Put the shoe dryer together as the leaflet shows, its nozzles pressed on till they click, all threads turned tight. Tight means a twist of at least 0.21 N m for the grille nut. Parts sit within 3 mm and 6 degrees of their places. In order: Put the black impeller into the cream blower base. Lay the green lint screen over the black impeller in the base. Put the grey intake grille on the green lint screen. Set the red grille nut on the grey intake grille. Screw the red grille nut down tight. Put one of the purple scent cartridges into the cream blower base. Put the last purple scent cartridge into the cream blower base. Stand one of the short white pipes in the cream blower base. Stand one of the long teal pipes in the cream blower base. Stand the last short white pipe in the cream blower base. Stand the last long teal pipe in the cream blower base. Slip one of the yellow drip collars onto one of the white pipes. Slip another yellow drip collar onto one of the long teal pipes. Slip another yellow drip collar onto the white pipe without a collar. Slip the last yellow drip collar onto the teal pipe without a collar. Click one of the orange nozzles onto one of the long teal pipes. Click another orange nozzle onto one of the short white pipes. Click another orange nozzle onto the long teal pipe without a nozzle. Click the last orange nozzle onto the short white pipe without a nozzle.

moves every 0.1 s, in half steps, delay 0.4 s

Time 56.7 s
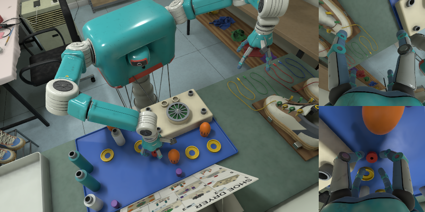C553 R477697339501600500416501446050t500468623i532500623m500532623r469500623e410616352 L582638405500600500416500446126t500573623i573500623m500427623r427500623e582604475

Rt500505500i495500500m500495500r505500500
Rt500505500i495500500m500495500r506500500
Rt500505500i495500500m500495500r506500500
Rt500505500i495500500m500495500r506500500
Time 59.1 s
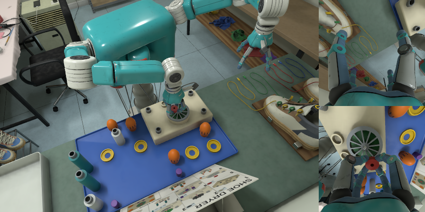C553 R502670375500600499450500414024t500482623i519500623m500519623r482500623e431601364 L582637405500600500416500446126t500573623i573500623m500427623r427500623e582604475

hold
hold
R496502503
R495506504
R496506503
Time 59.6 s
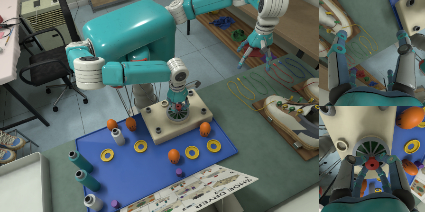C553 R505675379500600499454500411024t500482623i519500623m500519623r482500623e435604364 L582638405500600500416500446126t500573623i573500623m500427623r427500623e582604475

R499506502
R499510502
R499510502
R499506502
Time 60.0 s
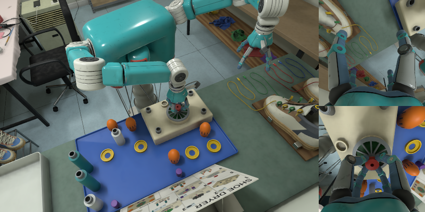C553 R505676379500600499454500411024t500482623i519500623m500519623r482500623e435604364 L582638405500600500416500446126t500573623i573500623m500427623r427500623e582604475

hold
hold
hold
R499502502
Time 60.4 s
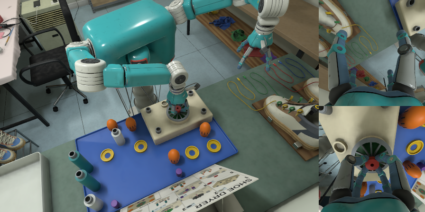C553 R505678379500600500454500411024t500482623i519500623m500519623r482500623e436606364 L582638405500600500416500446126t500573623i573500623m500427623r427500623e582604475

R499508502500508500500
R499506502500544500500
R497504501500586500500e505480512
R497504501500604500500
R497504501500608500500
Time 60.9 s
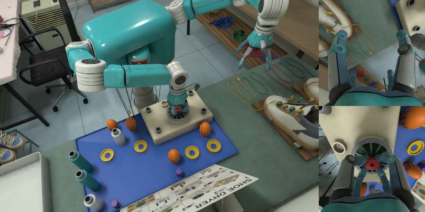C553 R505679379500600500454500411024t500482623i519500623m500519623r482500623e436606364 L582638405500600500416500446126t500573623i573500623m500427623r427500623e582604475

R497504501500610500500
R497504501500610500500
R497504501499608502500e510478519
R496502503502608501500
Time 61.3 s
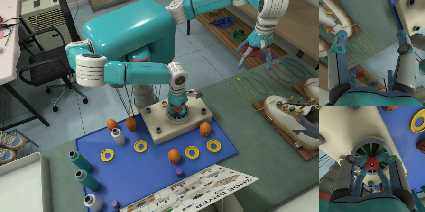C553 R505679379501600499411500455024t500482622i519500623m500519623r482500623e437603366 L582638405500600500416500446126t500573623i573500623m500427623r427500623e582604475

R496504503500610500500
R496504503500610500500
R496502503502608501500e513474527
R496502503502608501500
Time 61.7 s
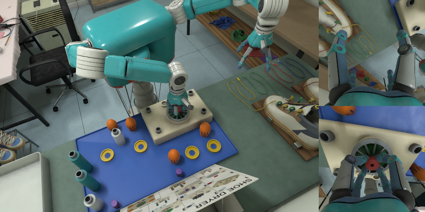C553 R505680379501600500410501544024t500482622i519500623m500519622r482500623e438597370 L582638405500600500416500446126t500573623i573500623m500427623r427500623e582604475

R496502503499610502500
R496502503499610502500
R496502503500608500500
R496502503500608500500
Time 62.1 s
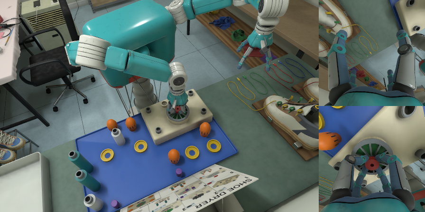C553 R505680379501600500470500595024t500482622i519500622m500519622r482500623e441591376 L582638405500600500416500446126t500573623i573500623m500427623r427500623e582604475

R498502504502610501500
R498502504502602501500
R498502504500564500500
R498502504500524500500
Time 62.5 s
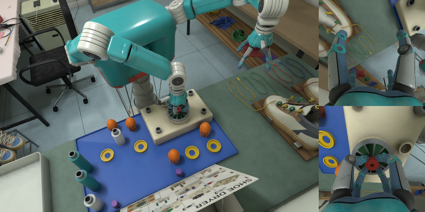C553 R505680379501600499540500592024t500482622i519500622m500519622r482500623e443587381 L582638405500600500416500446126t500573623i573500623m500427623r427500623e582604475

hold
hold
Rt500507497i490500496m500490496r510500496
Rt500499500i499500500m500499500r501500500
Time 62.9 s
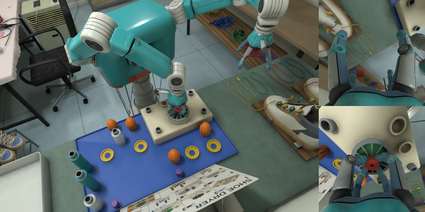C553 R505680379500600500584500554024t500482622i519500622m500519622r482500623e446584387 L582638405500600500416500446126t500573623i573500623m500427623r427500623e582604475

Rt500498500i501500500m500501500r499500500
Rt500497500i503500500m500502500r498500500
Rt500497500i504500500m500503500r497500500
Rt500497500i504500500m500504500r497500500
Rm500503500
Rt500498500r497500500
Rt500498500i501500500m500501500
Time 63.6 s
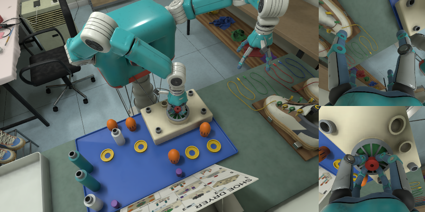C553 R505680379500600500584500554029t500479623i521500623m500521623r479500623e446584387 L582638405500600500416500446126t500573623i573500623m500427623r427500623e582604475

Ri501500500m500501500
R499496502
R499494502
R499492502500476500500
R499494502500436500500
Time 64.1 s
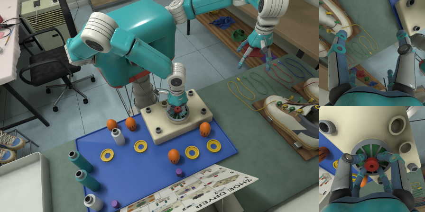C553 R505680379500600500584500554036t500475623i525500623m500525623r475500623e446584387 L582638405500600500416500446126t500573623i573500623m500427623r427500623e582604475

R499498502500410500500
R497498501500400500500
R499498502500398500500
R499498502500400500500
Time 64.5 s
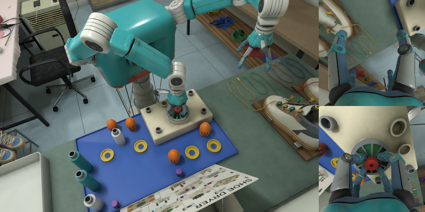C553 R505680379500600500570500571037t500475623i525500623m500525623r475500623e445585385 L582637405500600500416500446126t500573623i573500623m500427623r427500623e582604475

R499498502500400500500
R499498502500400500500
R499498502500398500500
R499496502500400500500
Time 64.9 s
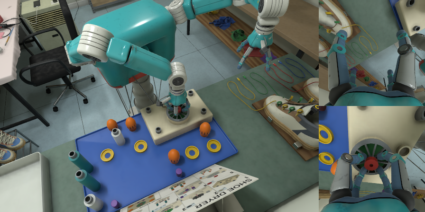C553 R504680379500600500511500599037t500475623i525500623m500525623r475500623e442588379 L582638405500600500416500446126t500573623i573500623m500427623r427500623e582604475

R499498502500400500500e492520482
R499498502500398500500
R499498502500398500500
R497498501500400500500
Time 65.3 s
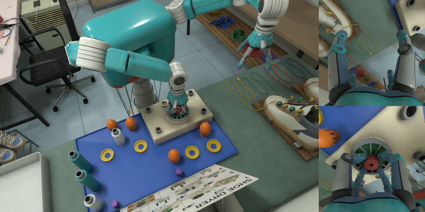C553 R505680379500600500432500573037t500475623i525500623m500525623r475500623e439595372 L582638405500600500416500446126t500573623i573500623m500427623r427500623e582604475

R497498501500400500500
R499496502500400500500e496518486
R499496502500400500500
R499498502500398500500
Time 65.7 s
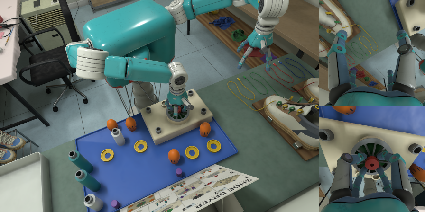C553 R505680379500600499401500514037t500475623i525500623m500525623r475500623e438599369 L582637405500600500416500446126t500573623i573500623m500427623r427500623e582604475

R499500502502398501500
R500498500500400500500e499516493
R500496500500400500500
R498496504500398500500
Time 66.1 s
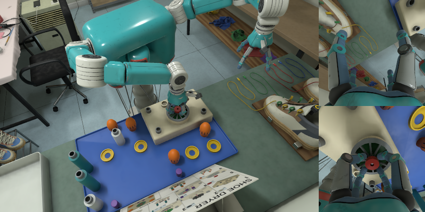C553 R504680379500600499419500441037t500475623i525500623m500525623r475500623e437603366 L582637405500600500416500446126t500573623i573500623m500427623r427500623e582604475

R499498502500398500500
R499498502500400500500
R499498502500400500500
R499498502500398500500e502512496
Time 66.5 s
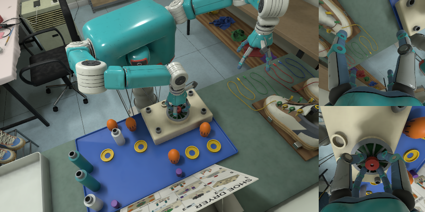C553 R504680379500600499483500402037t500475623i525500623m500525623r475500623e436607363 L582638405500600500416500446126t500573623i573500623m500427623r427500623e582604475

R499496502500398500500
R499496502500398500500
R499498502500422500500
R500498500500464500500
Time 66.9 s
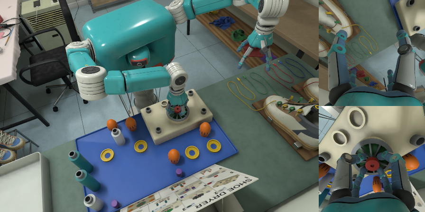C553 R504680379501600500556499417037t500475623i525500623m500525623r475500623e435612361 L582638405500600500416500446126t500573623i573500623m500427623r427500623e582604475

hold
hold
R498498504500500500500t500503500i497500500m500496500r504500500
Rt500504500i496500500r505500500
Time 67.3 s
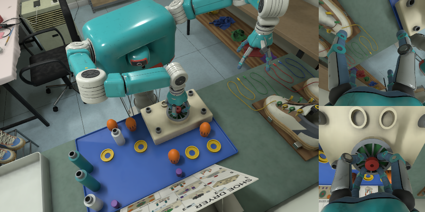C553 R505680379501600500594499467037t500475623i525500623m500525623r475500623e434614360 L582638405500600500416500446126t500573623i573500623m500427623r427500623e582604475

R499496502i496500500m500495500r505500500
Rt500504500i496500500m500495500r505500500
Rt500504500i496500500m500495500r501500499
Rt500504500i496500500m500500499r500500499
Rt500499500i495500500m500501499
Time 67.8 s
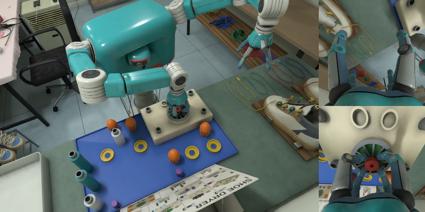C553 R505680379501600500595499468032t500477623i523500623m500523623r477500623e435615360 L582638405500600500416500446126t500573623i573500623m500427623r427500623e582604475

Rt500503499i495500498m500493498r507500498
Rt500508496i489500494m500485494r515500494
Rt500510495i487500493m500483493r517500493
R499498502500506500500r515500494
R499498502500542500500
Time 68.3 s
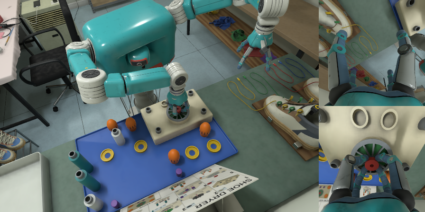C553 R505680379501600500595499468028t500480623i519500624m500522623r478500623e435615360 L582638405500600500416500446126t500573623i573500623m500427623r427500623e582604475

R499496502500580500500t500509496
R499496502500598500500i486500493r515500493e503484506
R497498501500602500500t500510496m500484493r516500493
R497498501500602500500
R497498501500600500500t500511495i484500492m500482492r517500492e504480509
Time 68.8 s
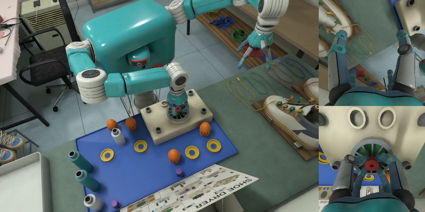C553 R505680379501600500585499448025t500481622i518500623m500519623r480500623e435614360 L582638405500600500416500446126t500573623i573500623m500427623r427500623e582604475

R497498501500600500500t500512494i482500491m500480491r519500491
R496498503500602500500t500513494i482500490m500480490
R496498503500602500500
R496498503500600500500
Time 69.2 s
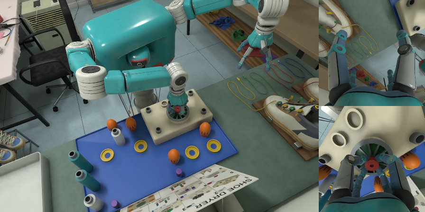C553 R505680379501600500535500406024t500481623i518500623m500519623r480500623e435611361 L582638405500600500416500446126t500573623i573500623m500427623r427500623e582604475

R496498503500600500500
R496498503500600500500e506474514
R496496503500602500500
R496498503499602502500
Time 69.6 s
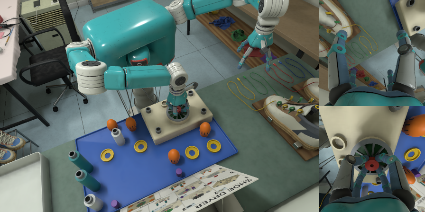C553 R505680379501600500451500413024t500482623i518500623m500519623r481500623e436606364 L582638405500600500416500446126t500573623i573500623m500427623r427500623e582604475

R496498503500600500500
R496496503500602500500
R498496504500602500500
R498498504500600500500e509476521
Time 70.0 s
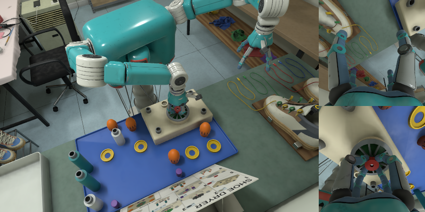C553 R505680379501600499408500462024t500481623i518500622m500519623r481500623e437602366 L582638405500600500416500446126t500573623i573500623m500427623r427500623e582604475

R498498504500600500500
R498496504500600500500
R498496504500602500500
R498496504500602500500
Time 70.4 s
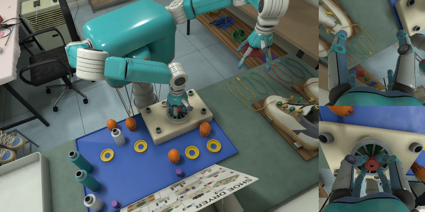C553 R505680379500600500411500545024t500481623i518500622m500519623r481500623e439597370 L582638405500600500416500446126t500573623i573500623m500427623r427500623e582604475

R498496504499600502500
R498496504499600502500
R498496504500602500500
R498496504500602500500e515476535
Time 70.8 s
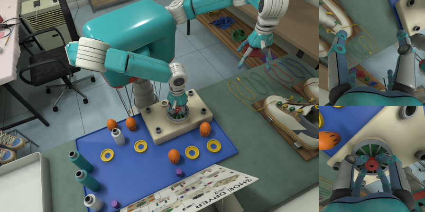C553 R505680379500600500458500591024t500481623i518500622m500519623r480500623e440593374 L582638405500600500416500446126t500573623i573500623m500427623r427500623e582604475

R499496502500600500500
R499496502500594500500
R499496502500558500500
R499496502500520500500
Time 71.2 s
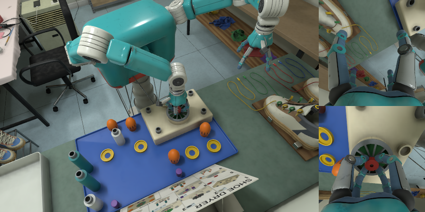C553 R504680379500600500542500591024t500481623i518500622m500519623r480500623e443587382 L582638405500600500416500446126t500573623i573500623m500427623r427500623e582604475

hold
hold
Rt500510495i486500493m500485493r515500493
Rt500503498i495500498m500495498r505500498
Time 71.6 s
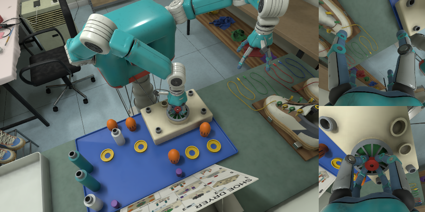C553 R505680379500600500582499557024t500481623i518500622m500519623r480500623e445585386 L582638405500600500416500446126t500573623i573500623m500427623r427500623e582604475

Rt500499500i501500500m500501500r499500500
Rt500498500i502500500m500502500r498500500
Rt500497500i503500500m500503500r497500500
Rt500496500i504500500m500504500r496500500
Rt500496500i504500500m500504500
hold
R499498502500492500500i502500500
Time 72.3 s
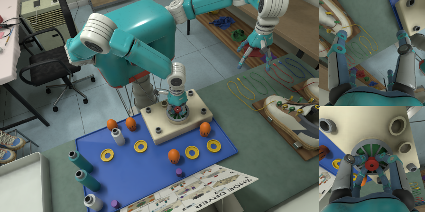C553 R505680379501600500583499555029t500479623i520500623m500521623r478500623e445585386 L582638405500600500416500446126t500573623i573500623m500427623r427500623e582604475

R499498502500456500500t500499500i502500500
R499498502500420500500
R498496499500404500500
R499496502500400500500
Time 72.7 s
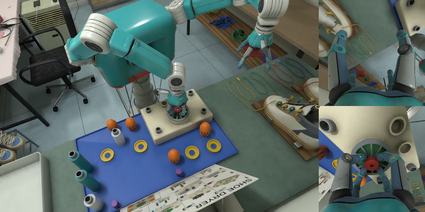C553 R505680379501600500583499556037t500475623i524500623m500525623r475500623e445585386 L582638405500600500416500446126t500573623i573500623m500427623r427500623e582604475

R499498502498398499500
R499498502498398499500
R499496502500400500500
R499498502500400500500
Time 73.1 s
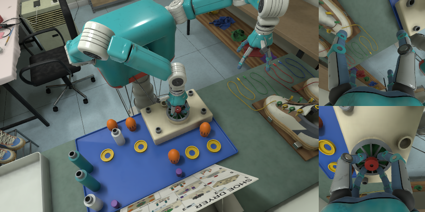C553 R504680379500600500537500593038t500474623i526500623m500526623r475500623e443587381 L582638405500600500416500446126t500573623i573500623m500427623r427500623e582604475

R499498502500400500500
R499498502500400500500
R499498502500398500500
R497498501500398500500e494518486
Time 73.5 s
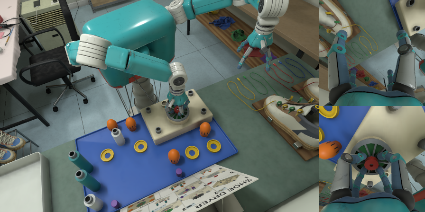C553 R505680379500600500453500588038t500474623i526500623m500526623r475500623e440594373 L582638405500600500416500446126t500573623i573500623m500427623r427500623e582604475

R497498501500400500500
R499496502500400500500
R499496502500398500500
R499498502500398500500
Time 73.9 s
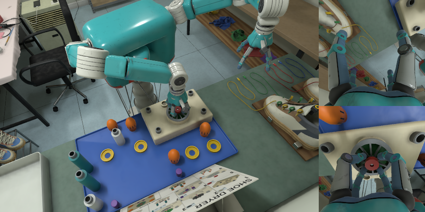C553 R505680379500600500408500539038t500474623i526500623m500526623r475500623e438598369 L582638405500600500416500446126t500573623i573500623m500427623r427500623e582604475

R499498502500398500500
R499498502500400500500e498514492
R499498502500400500500
R500496504500398500500
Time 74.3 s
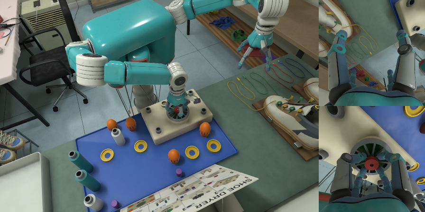C553 R505680379500600500407500464038t500474623i526500623m500526623r475500623e437602366 L582638405500600500416500446126t500573623i573500623m500427623r427500623e582604475

R499498502500398500500
R497498501500400500500
R499498502500400500500
R499496502500398500500
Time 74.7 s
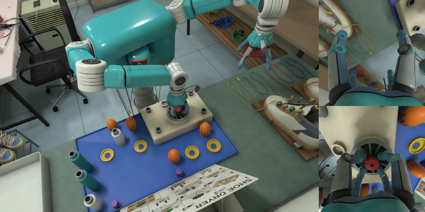C553 R505680379501600499458500409038t500474623i526500623m500526623r475500623e436606364 L582637405500600500416500446126t500573623i573500623m500427623r427500623e582604475

R499498502500398500500e502512496
R500498500500400500500
R499498502500398500500
R499498502500404500500
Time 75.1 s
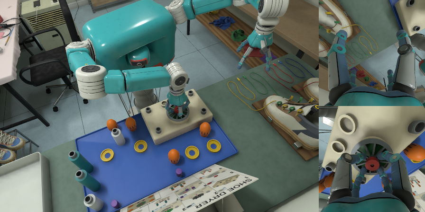C553 R504680379501600500542500409038t500474623i526500623m500526623r475500623e435612361 L582638405500600500416500446126t500573623i573500623m500427623r427500623e582604475

R499496502500442500500
hold
hold
hold
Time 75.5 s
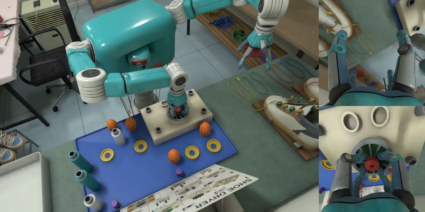C553 R504680379501600500593499462038t500474623i526500623m500526623r475500623e435615360 L582638405500600500416500446126t500573623i573500623m500427623r427500623e582604475

Rt500504500i496500500m500495500r506500500
hold
Rt500505500i496500500m500495500r506500500
R499498502500498500500t500504500i496500500m500494499r506500499
Rt500504500i496500500m500499499r501500499
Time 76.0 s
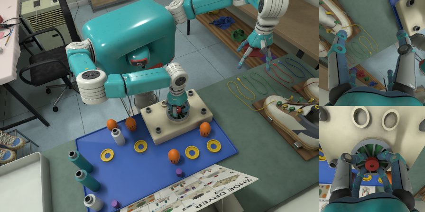C553 R504680379501600500595499470038t500474623i526500623m500525623r475500623e435615360 L582638405500600500416500446126t500573623i573500623m500427623r427500623e582604475

Rt500501500i496500500
Rt500502499i498500499m500496498r505500498
Rt500507497i491500496m500487495r514500495
Rt500510495i487500493m500483493r518500492
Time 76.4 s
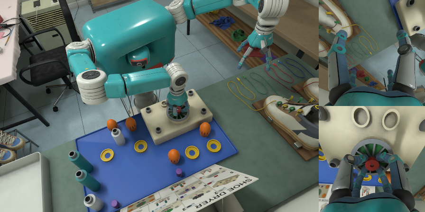C553 R504680379501600500596499471028t500480623i521500623m500521624r479500624e435615360 L582638405500600500416500446126t500573623i573500623m500427623r427500623e582604475

Ri487500494m500485494r516500493
R499496502498524499500t500509496
R499496502498564499500i488500495
R499496502500592500500e503484506
R499496502500600500500
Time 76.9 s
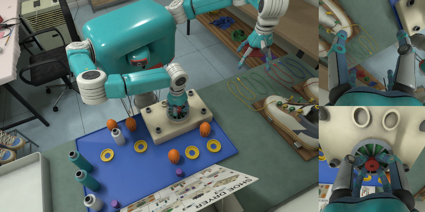C553 R504680379501600500596500471025t500481622i519500622m500520623r480500623e435616360 L582638405500600500416500446126t500573623i573500623m500427623r427500623e582604475

R499496502500602500500
R499496502500602500500
R499496502500602500500e502480508
R499496502498602499500
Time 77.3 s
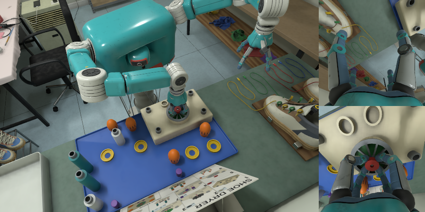C553 R505680379501600500569499428025t500481622i519500622m500520623r480500623e435614361 L582638405500600500416500446126t500573623i573500623m500427623r427500623e582604475

R499496502498602499500
R497496501500600500500
R497496501501600498500e502482508
R497496501500602500500i487500494m499485493r516500493
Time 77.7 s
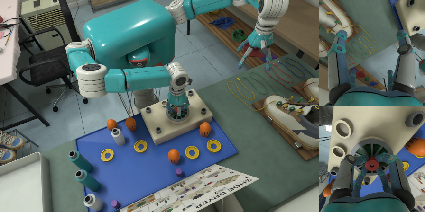C553 R505680379500600499489499401025t500481623i519500622m500520623r481500623e436609363 L582637405500600500416500446126t500573623i573500623m500427623r427500623e582604475

R497496501500602500500m499486494r515500493
R496496503500602500500t500510495i485500493m499484493r517500492e506476514
R496496503498602499500t500512495i484500492m499482492r519500491
R496496503500600500500t500513494i482500491m499480491r520500490
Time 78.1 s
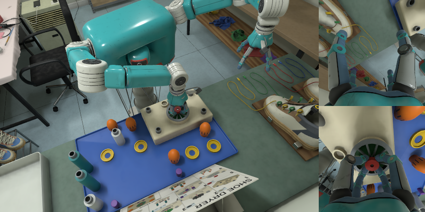C553 R505680379500600500423500436025t500481623i519500623m500520623r481500623e436605364 L582638405500600500416500446126t500573623i573500623m500427623r427500623e582604475

R496496503500602500500
R496496503500602500500
R498496504499602502500m499481490
R498496504500600500500e510474524
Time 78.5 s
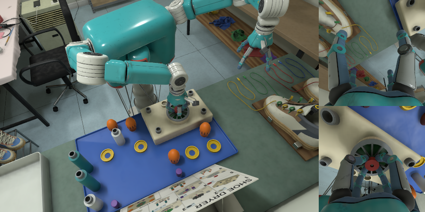C553 R505680379500600499400500498025t500481623i519500622m500519623r481500623e437601367 L582638405500600500416500446126t500573623i573500623m500427623r427500623e582604475

R496496503500600500500
R496496503500602500500
R498496504500602500500
R498496504500600500500
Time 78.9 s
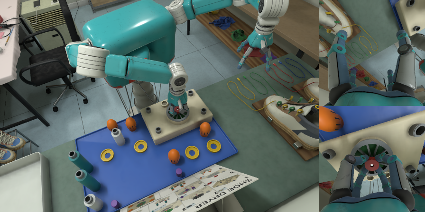C553 R505681379500600500427500568024t500481623i519500622m500519623r481500623e439597370 L582638405500600500416500446126t500573623i573500623m500427623r427500623e582604475

R498496504500600500500
R498496504500602500500
R498496504500602500500t500512494i484500492m499483491r518500491
R498496504500600500500t500510495i486500493m499485492r517500492
